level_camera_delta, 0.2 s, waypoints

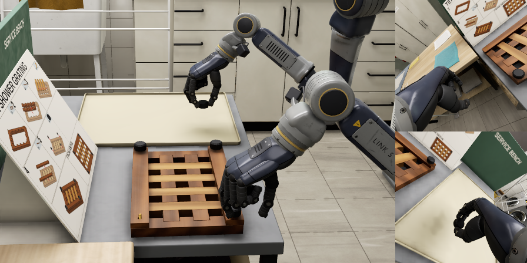R 27 591 1529, 0 100 0, -99 0 -12, 22, tips 15 28 124, 24 65 125, 6 66 125, -10 42 56, -22 41 51. L 91 523 858, 0 100 0, 100 0 8, 25, tips 14 -19 125, 15 -75 126, 7 -44 74, -10 -40 66, -21 -39 60. Base. Camera 1545, 1 41 91, 100 -2 0

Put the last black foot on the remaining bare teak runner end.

R497500487500500500485t501512497i499494499m500495498r500500500l501500500 L500500500500500500499t500499500i500500500m500500500r500500500l501500500 B500500500
